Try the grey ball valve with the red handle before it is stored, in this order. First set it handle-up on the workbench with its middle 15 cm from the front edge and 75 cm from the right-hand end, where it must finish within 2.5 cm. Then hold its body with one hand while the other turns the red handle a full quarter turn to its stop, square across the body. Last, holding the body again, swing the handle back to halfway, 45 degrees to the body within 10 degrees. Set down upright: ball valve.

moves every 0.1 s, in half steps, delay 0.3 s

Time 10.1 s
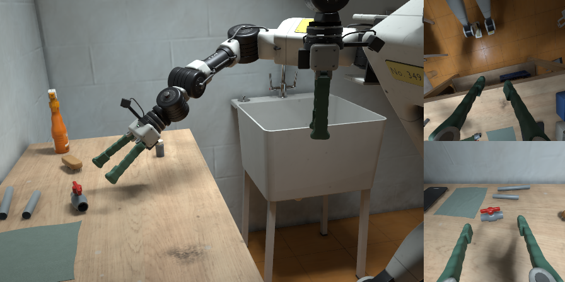C520 R423604482429556458449500586110e523535571 L550564431500600500488500401046e574479364

hold
R494498492 L500500500500472500500e502498501
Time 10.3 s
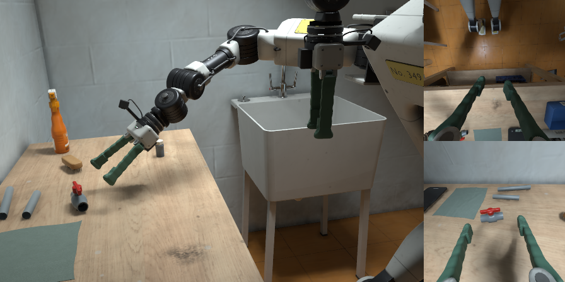C520 R422604482429556458449500586110e523535570 L550564432500600500500500400046e574479363

R485496479500502500500 L500500500500432500500
R479498472 L501500498500412500500
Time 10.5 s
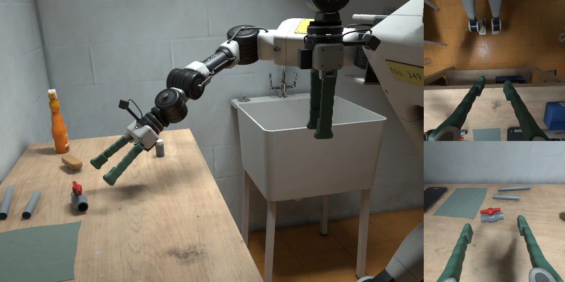C520 R422604481429556458449500586110e523535570 L550564432500600500500500400046e574479363

R477502471 L499500498500410500500e502498501
R482504481 L498500499500432500500e514482504
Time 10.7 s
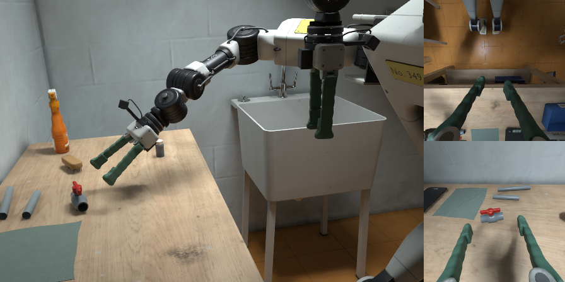C520 R421604480429556458449500586110e522535568 L550564432500600500516500401046e574480363

R491502494 L501500502500468500500
hold
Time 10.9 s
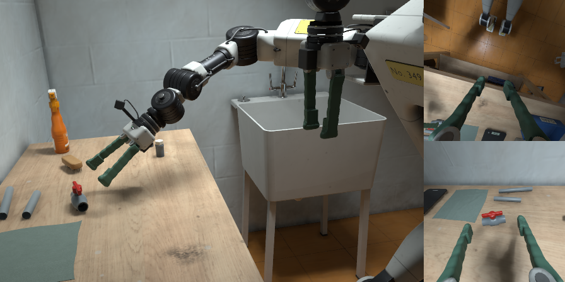C520 R418604477428556458450500587110e521536564 L550564432500600500548500412046e573480363

L500500500
hold
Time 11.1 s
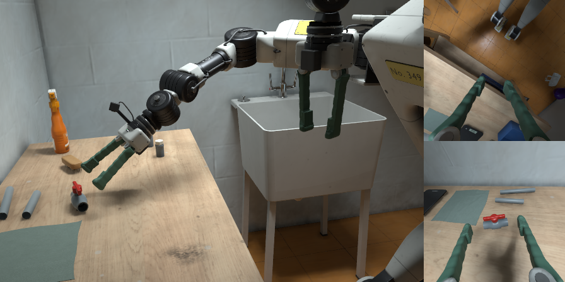C520 R417605475428556458450500586110e521536562 L549564431500600500564500423046e574479364

hold
R495510497 L488502497499496502500e510488501
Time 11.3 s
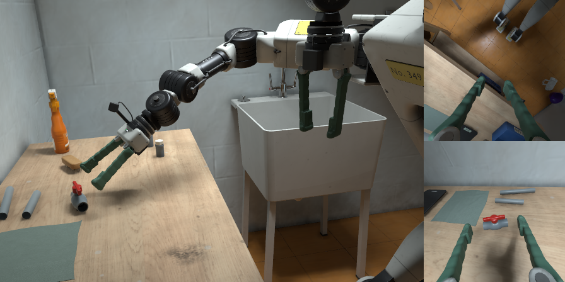C520 R417604475428556458450500586110e520537562 L550564432500600500567500425046e575478364

R488524493 L473504491501488502500e516482500
R473542485 L450508485503478503500e506498491
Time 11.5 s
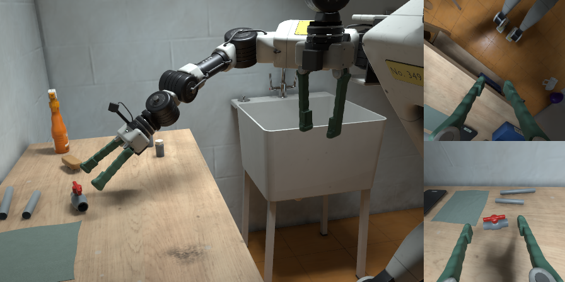C520 R417605475428556458450500586110e520537562 L550564432500600500567500425046e575478363

R461554475500498500500 L430510477507472506500e493514486
R458550472 L424514475507468506500e488522484
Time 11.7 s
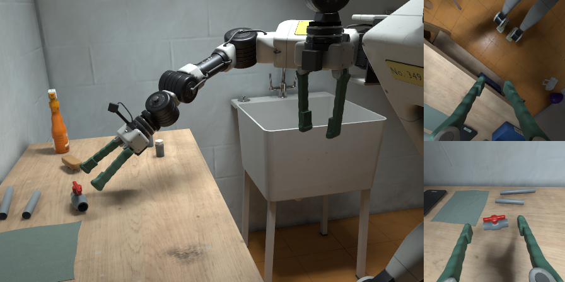C520 R416605475428556458450500586110e520537561 L549565431499600500567500426046e575477364

R463536478 L430512477506468508500e489520489
R478524488 L450508485505476505500
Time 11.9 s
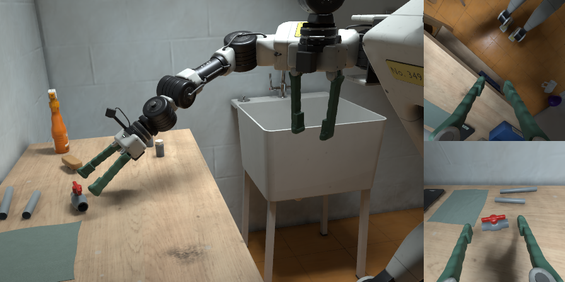C520 R413611473429556458450500586110e519543554 L542566429498600502575503434046e576478362

R489508495 L471504492503486505500
R494502498 L486502498
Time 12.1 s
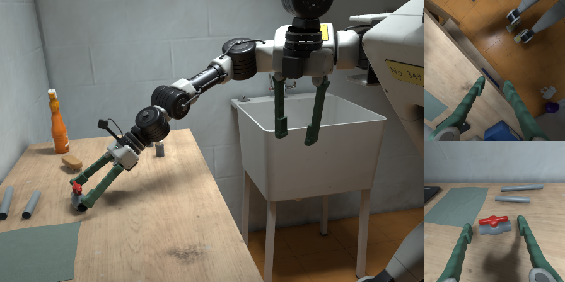C520 R408616470429556457449500586110e518547547 L533567426496600504582506444046e574480361

R499500498 L496500499499498502500
hold
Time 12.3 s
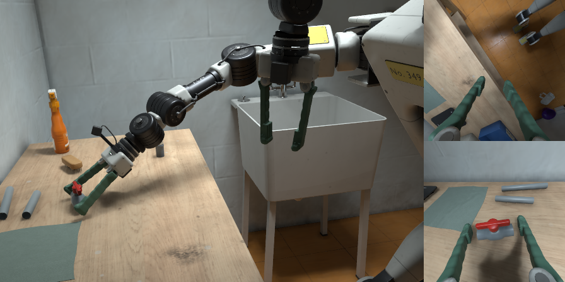C520 R406618469429556457449500586110e518548545 L529568425494600505586507449046e574481361

hold
hold
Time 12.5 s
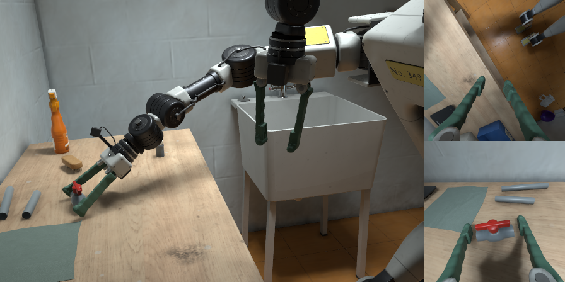C520 R405618469429556458449500586110e518548544 L528568425493600505587509452046e573482360

hold
R500500500500500500460
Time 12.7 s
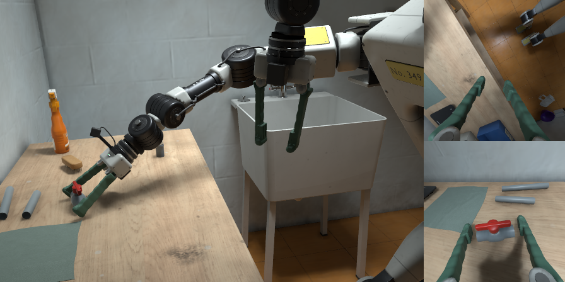C520 R405619468429556458449500586110e518548544 L527568425493600505587509452046e574482360

hold
hold
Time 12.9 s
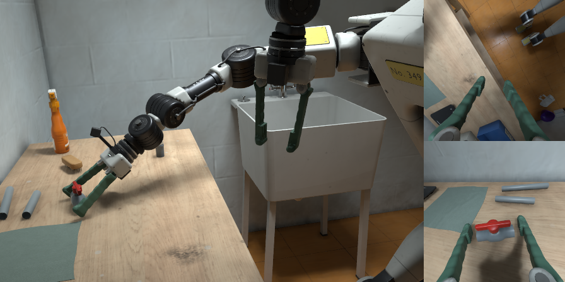C520 R405618468429556458449500586110e518548544 L528568425492600505587509452046e574481360

hold
hold
hold
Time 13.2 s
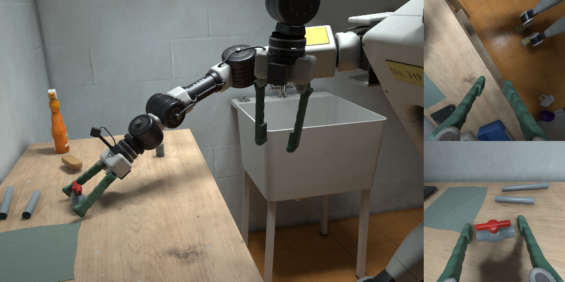C520 R405619468429556458449500586104e518548544 L527568425492600505587509452046e574481360

hold
hold
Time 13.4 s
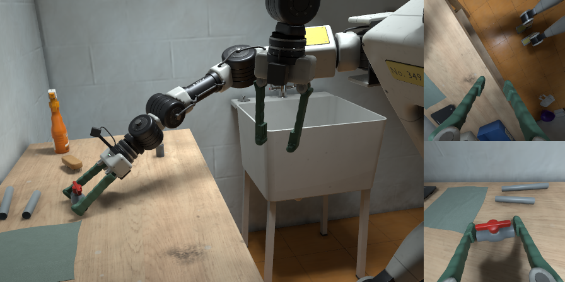C520 R405619468429556458449500586081e518548544 L528568425492600505587509452046e574481360

R502496499500498500500 L491504502500496500500
R507486496502496499500 L478508504502492501500
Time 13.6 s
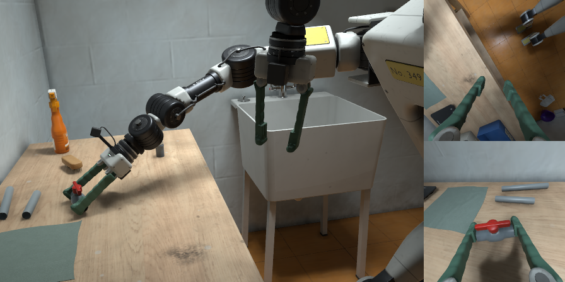C520 R405619468429556458449500586080e518548544 L528568425492600505587509452046e574481360

R524478488503490497500 L458514511504484501500
R548476474503482497500e499466527 L434522515505474503500
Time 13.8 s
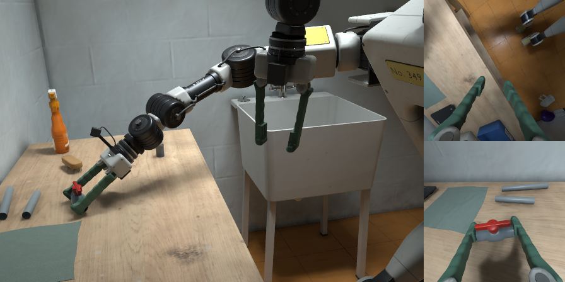C520 R405619468429556458449500586080e518548544 L528568425492600505587509452046e574481360

R567478466503478497500e501462533 L420528520507468504500
R576482462503476495500e502468532 L416530521509466505500
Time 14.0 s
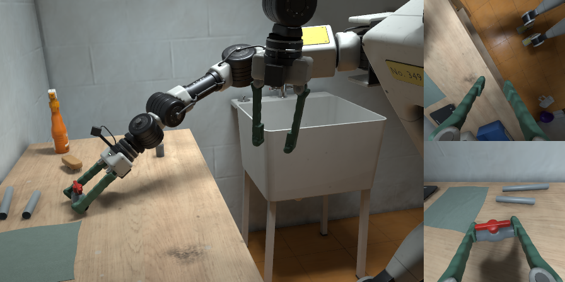C520 R406617468429556457448500585080e518547545 L525569425492600505589509455046e572482361

R581488460502476494500e502478530 L419532518509464505500
R584492456501474496500e503480526 L423532517509462505500
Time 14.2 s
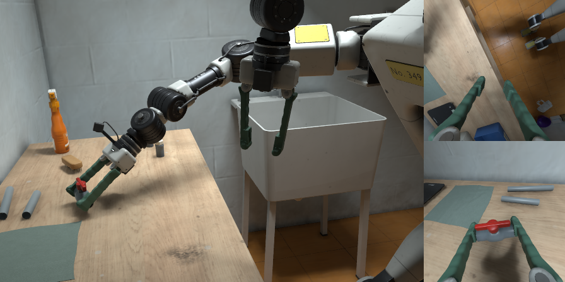C520 R413614464434558452441499581080e518541550 L516572427491599507594511467046e567487366

R584496456501474498500e504482522 L429528516509462505500
R584498456501476498500 L434526515509464505500
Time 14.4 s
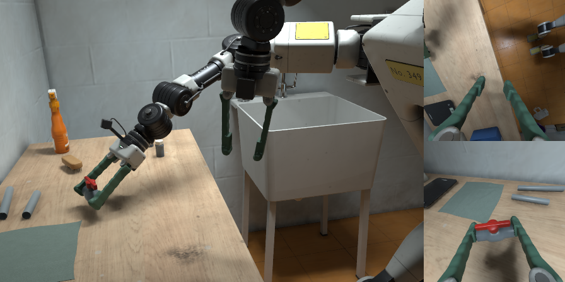C520 R422612460439559447434499575080e519539553 L507575430489599509597513480046e563491369

R582500458501476498500 L440528515510464503500
R582504458498474499500 L446528515510464503500
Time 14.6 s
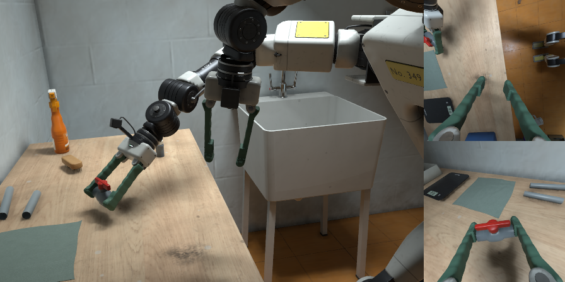C520 R429611457443560444429499570080e519538555 L501578431487599510599514491046e562493371

R584506458496474499500e503502513 L451526512510462503500
R584510458496476501500e502502509 L458524511508462500500
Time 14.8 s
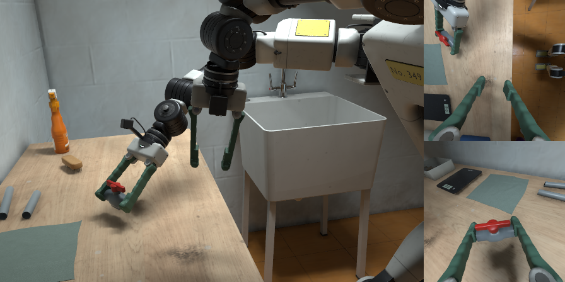C520 R440611451450561438422500562080e519536558 L492582433484598512599515508046e557498376

R579512459496476501500 L462524511508464500500
R574518464496476501500 L466524510510464501500
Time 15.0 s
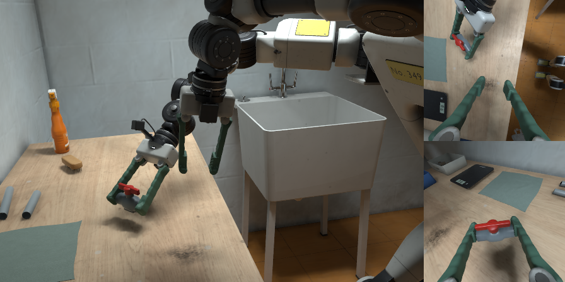C520 R447612447455560434417500556080e520536559 L487584434483598513597515519046e556500377

R557520472495480503500 L473522507511464499500
R539522479495486503500 L480520507509466498500
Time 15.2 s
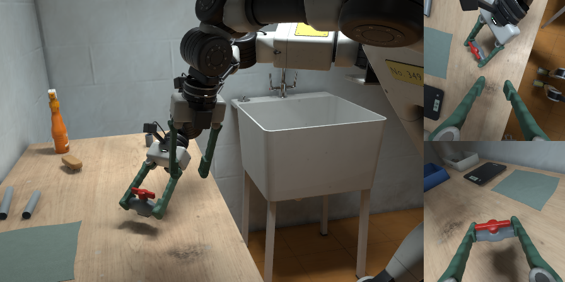C520 R458613442462559428412500547080e520537560 L481587436481597513592513537046e553505381

R522518489498492501500 L486516505507472498500
R509510496500494500500 L493512502506482500500
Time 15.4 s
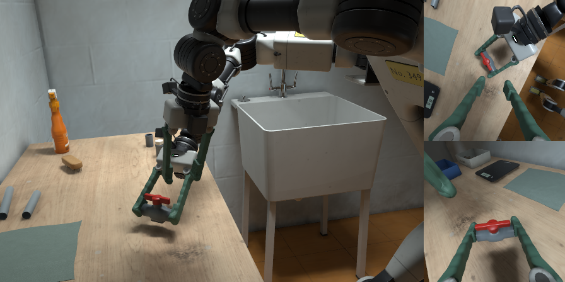C520 R464614439467558425409501541080e520538560 L479589436479597514588512547046e553507382

R502506499 L496506501504490501500e502498494
hold
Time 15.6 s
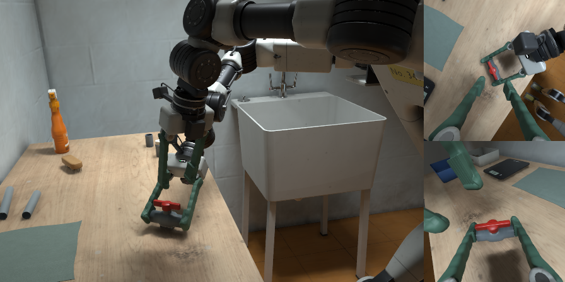C520 R469617436471556423407500535080e520541560 L476592437479597515581509558046e552510383

hold
R499500502
